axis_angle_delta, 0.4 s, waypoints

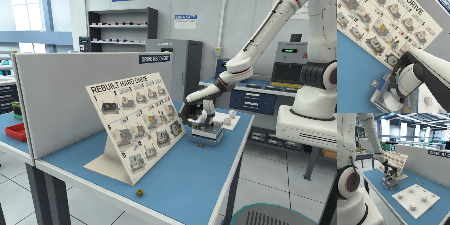R 486 307 53, 3 0 -100, 99 15 3, 7, tips 24 46 155, 25 88 157, 9 61 105, -14 57 94, -30 55 84. Base. Camera 218 1053 369, 45 -84 -31, -88 -48 4

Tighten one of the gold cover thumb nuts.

position: 0.0 0.0 0.1; rotation: 0.90 -0.38 0.22 0.3; gripper: 0.3; thumb: 0.0 0.5 0.0; index: 0.1 -0.6 0.0; middle: 0.0 0.0 0.0; ring: 0.0 0.0 0.0; little: 0.0 0.0 0.0
base: 0.0 0.0 0.0
